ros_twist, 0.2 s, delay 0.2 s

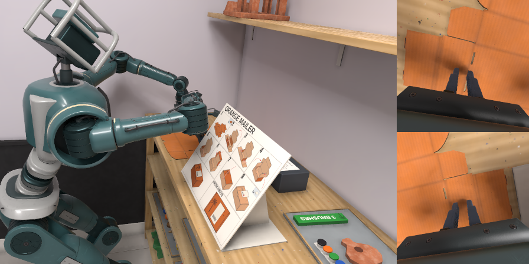R 535 -4 854, 33 -5 -94, -13 -99 1, 20. L 571 266 847, 20 -3 -98, -13 -99 0, 20. Base. Camera -28 -1097 1408, 41 84 -37, 91 -41 8

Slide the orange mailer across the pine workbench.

right_twist: {linear: {x: 0.003, y: 0.001, z: -0.005}, angular: {x: 0.00, y: 0.00, z: 0.00}}
right_gripper: {position: 0.020}
left_twist: {linear: {x: -0.002, y: -0.004, z: -0.003}, angular: {x: 0.00, y: 0.00, z: 0.00}}
left_gripper: {position: 0.020}
cmd_vel: {linear: {x: 0.000, y: 0.000}, angular: {z: 0.00}}
